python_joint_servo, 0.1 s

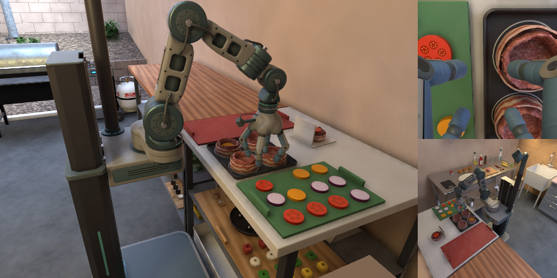R joints 86 -74 8 120 -1 52 -58, 382 -232 76, 0 1 -100, 70 71 0, 72, tips 0 -46 157, 46 0 157, 0 45 158, -46 0 157. Torso joints 583. Base. Camera -99 -903 527, 35 83 -44, 92 -39 1
arm.servo_j([1.508, -1.291, 0.147, 2.099, -0.009, 0.900, -1.005])
arm.gripper.move(0.072)
arm.move_thumb(0.000, -0.046, 0.157)
arm.move_index(0.046, 0.000, 0.157)
arm.move_middle(0.000, 0.045, 0.158)
arm.move_ring(-0.046, 0.000, 0.157)
torso.move(0.583)
base.move(0.000, 0.000, 0.000)

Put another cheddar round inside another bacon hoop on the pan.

arm.servo_j([1.520, -1.165, 0.228, 1.992, 0.002, 0.923, -1.149])
arm.gripper.move(0.073)
